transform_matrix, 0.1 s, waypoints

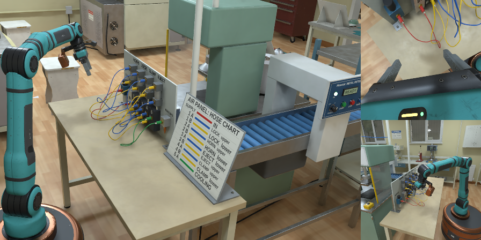R 667 331 250, 23 -24 -94, -61 -79 5, 110. Camera -535 -1412 984, 67 59 -44, 68 -73 5
matrix: 0.760 -0.606 0.235 0.667 -0.558 -0.794 -0.243 0.331 0.333 0.054 -0.941 0.250; gripper: 0.110

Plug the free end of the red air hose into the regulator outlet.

matrix: 0.760 -0.607 0.232 0.665 -0.559 -0.793 -0.243 0.330 0.331 0.055 -0.942 0.252
